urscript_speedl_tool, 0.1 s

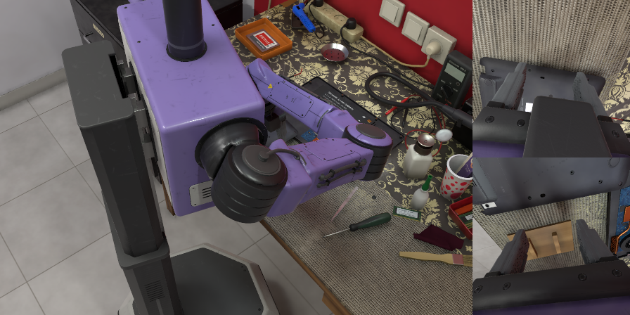R 79 1026 873, 16 98 -12, 83 -7 55, 69. L -114 1037 1172, 0 99 15, 82 -8 56, 70. Base. Camera 1096, 0 78 63, 100 1 0

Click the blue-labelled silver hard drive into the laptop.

speedl(in_tool([0.000, 0.000, 0.000, 0.00, 0.00, 0.00]), a=5) # right
rq_move(67) # right
speedl(in_tool([0.000, 0.000, 0.000, 0.00, 0.00, 0.00]), a=5) # left
rq_move(65) # left
set_base([0.000, 0.000, 0.00])
